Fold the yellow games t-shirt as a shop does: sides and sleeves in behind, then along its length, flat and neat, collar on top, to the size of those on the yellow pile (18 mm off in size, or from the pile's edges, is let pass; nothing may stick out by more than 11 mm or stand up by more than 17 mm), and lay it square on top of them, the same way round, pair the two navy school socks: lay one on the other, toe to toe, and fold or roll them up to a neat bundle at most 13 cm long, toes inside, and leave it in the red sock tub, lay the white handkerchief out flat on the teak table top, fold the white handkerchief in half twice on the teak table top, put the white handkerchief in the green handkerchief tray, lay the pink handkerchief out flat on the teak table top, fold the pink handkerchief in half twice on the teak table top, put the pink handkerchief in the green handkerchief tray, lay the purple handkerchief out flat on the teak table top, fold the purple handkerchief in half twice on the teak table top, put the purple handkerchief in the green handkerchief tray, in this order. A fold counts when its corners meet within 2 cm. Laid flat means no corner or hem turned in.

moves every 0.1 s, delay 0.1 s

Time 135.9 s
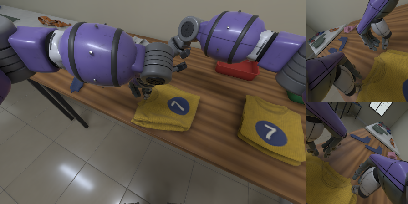C552 R504588355502600500405502532013t514532623i522561626m503560626r488560622e577533296 L490588327501600499557498418011t514467624i523442628m503440626r488441622e430527298 E500552

R499510501499500499500t501492501i500508500m501508500r500508500 L499509498499496499500t501507500i499489499m501493500r500492500
R500511500t500496501i500504500m501504500r500504500 L499510498499495499500t501501500i500498499m501499500r500498500
R499509501500500499500t500493500i500506500m500507500r500507500 L499510498499495499500t501505500i499496498m501495499r500494500
R499510501500500499500t500498500i499502500m500502500r500503500 L499511498499495500500t500502500i499500498m500498499r500498500
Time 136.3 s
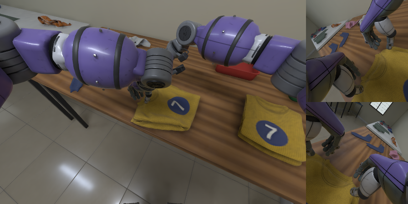C552 R504591355503600499405503532027t515526625i522568626m504568626r488567622e575535296 L490591326503600497562496422022t515472624i522434626m504435626r487435622e431527299 E500552

R499510500500500499500t501495500i499505500m500505500r500506500 L499511499499495500500t500507500i499493499m500492499r500492500
R500510500500500499500 L500510500499496499500t500507500i500494500m500493500
R500510500 L500509500r500495500
R500509500e497502501 L500509500r500498500
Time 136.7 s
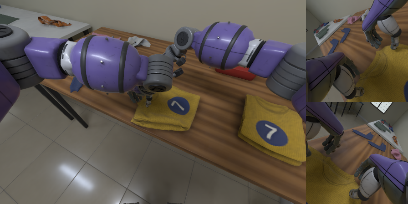C552 R504595356504600499406505532037t515521625i521573626m504573626r488574622e574537296 L489595325503600496567495426036t515479624i521428625m504427625r487427622e432531299 E500552

R500508500t500499500e497501501 L500509500i500499500
R500507500 L500507500
R500508500 L500507500
R500506500 L500506500
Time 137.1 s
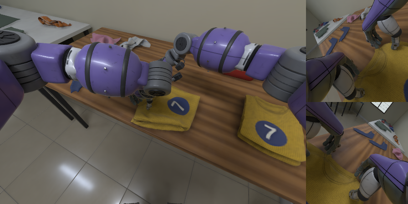C552 R504600356504600499405505532039t515520625i521574626m504573626r488574622e573539296 L489600325504600496567495426039t515480624i521426625m504426625r487426622e432533299 E500552

hold
hold
hold
R500502500 L500502500
R500506500 L500506500
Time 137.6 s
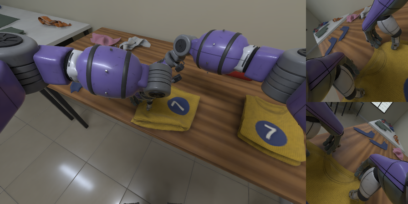C552 R504601356504600499405505532039t515520625i521574626m504573626r488574622e573539296 L489601325504600496567495426039t515480624i521426625m504426625r487426622e432534299 E500552

R500510500 L500510500
R501511500 L500511500
R500511500 L500511500
R500511500 L500511500
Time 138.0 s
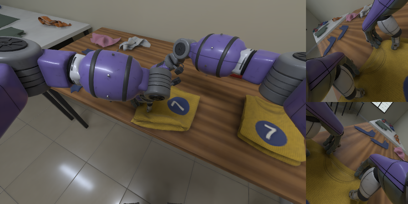C552 R504604356504600499405505532039t515520625i521574626m504573626r488574622e573541296 L489604325504600496567495426039t515480624i521426625m504426625r487426622e432536299 E500552

R501510500 L500510500
R501508500t500501500 L500508499
R501506500 L500506499m500500501
R501505500 L499505500t501497500i500501500r500504500
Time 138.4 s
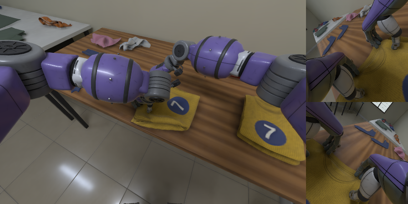C552 R504605356505600499406505533039t515519624i521573626m504573626r488574622e572542297 L489606326504600497567495426039t515481624i521426625m504426625r487426622e433537299 E500552

Rt500504500i500497499m500497499r500497500 L500504499t501488498i500506499m500503499r500505500
R502504499t501513498i500491499m500495499r500493500 L501503498t502475494i500513497m500507498
R503504499t503528492i500483496m500491497 L501503498t504463487i500520495m500511497r500503500
R503504499t505542483i499476492m501487496r500494500 L501503499t504465485i499521494m500512497r500503500
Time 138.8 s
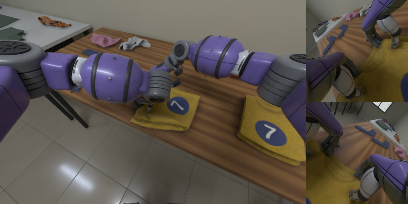C552 R504605356505600499406505532034t515521624i521570625m504571625r488571622e572542296 L490605325504600496567495426026t515471622i521432624m504429624r487430622e433537299 E500552

R503503499t505537483i499478492m501487496r500495500 L502502498t503477489i499517495m500510498r500505500
R504502499t503524488m500490497r500494500 L502501498t502485493i499515495r500506500
R504502499t503523488i500481493m500491498r500495500 L502502497t502487494i500515495m500506499r500506500
R504503499t502522488m500491497r500495500 L502503497t501490496i500514496r500506500
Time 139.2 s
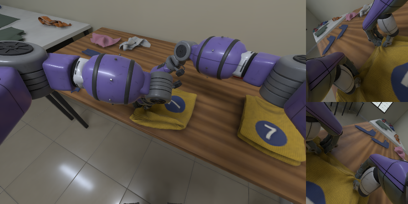C552 R505605355504600499405504532001t517544619i520560623m504561623r488564622e574542296 L490606324504600496567495426000t517454618i520438624m504439623r487435622e433538299 E500552

R504503499t503525486i500478491m501489496r500495499 L502503497t501489496
R504503499t503526485i500476490m500488496r500496499 L503503497t501489496m501505499r500503500
R505504499t504527485r500497500 L503503496t503479489i500521492m501508497r500502500
R505504500t504527484i502475490m501488496r500497500 L503504496t504474485i499524490m501510496r500502500
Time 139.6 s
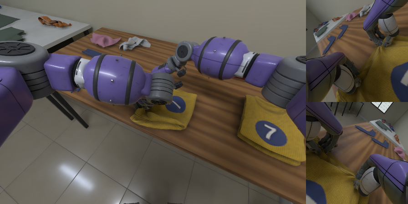C552 R506605355504600499405504532000t516545619i517560624m504559623r487558622e575542295 L491606324503600497567495426000t517454619i520438624m504440623r487441622e434538299 E500552

R505504499t503528483i499475489m501488495r500497500 L503504497t503473484i498525490m500511496r500502500
R505504499499500499500t502529483i498474489m501487495r500497500 L503503497t502473484r500502500
R505504499i498474488 L502503497t502473483m500511496r500503500
R505504499t503530482i498473488m501487494r500498500 L502503496t503472482i492523489m501511495r500503500
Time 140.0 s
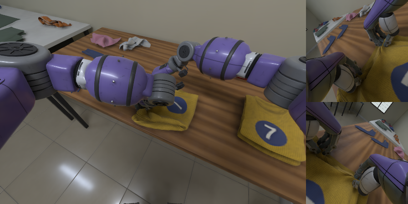C552 R507605355504600499405504532000t518544620i521559625m504558624r487555622e576542295 L492606323504600497567495426000t518453619i528441625m504443624r487444622e435538299 E500552

R505504499t503531481m501487494r500498500 L502503496i492524489m501512495
R505504499 L502504496i494526488r500502500
R505504499t503532481i498473487m501487494r500498499 L502504496t505472483
Ri498472487m501486494 L502504495i496528488
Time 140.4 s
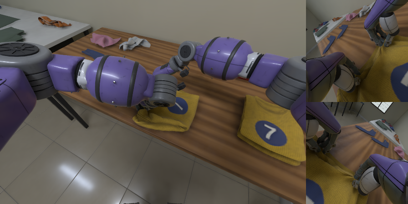C552 R509605354504600499405504532000t518544621i521559625m504557625r487553622e577542294 L493606322504600497567496426000t516452619i523440625m503443624r487447622e435538299 E500552

L502504496i497528487r500501500
Rt502533480r500498500 L501504497t505472482i497529487m502513494
Rm500485493 Lt505471481r500501500
Ri497471486 Li497529486
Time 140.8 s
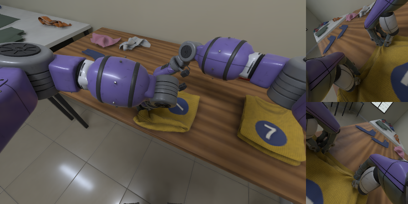C552 R509605354504600499405504532000t519544621i522559626m505557625r487552622e577542294 L493605321504600497567496426000t516452620i522440626m503443625r487448622e436538299 E500552

R503504500t503534479
Rr500499500 Lr500501500
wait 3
R503495500 L502494497499501500500
R504485499500500500500 L503484497499502501500e501486502
